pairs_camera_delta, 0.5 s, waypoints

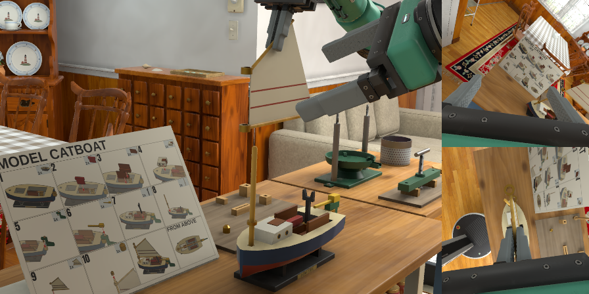R 101 -193 1172, -24 97 -4, -76 -16 63, 5. L 110 -74 668, -75 29 59, 34 -60 73, 110. Camera 527, 2 -97 -23

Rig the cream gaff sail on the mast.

R: position x=+18 y=+23 z=-21 rotation rx=-0.1 ry=-0.5 rz=-0.3 grip=-5 | L: position x=+0 y=+0 z=+0
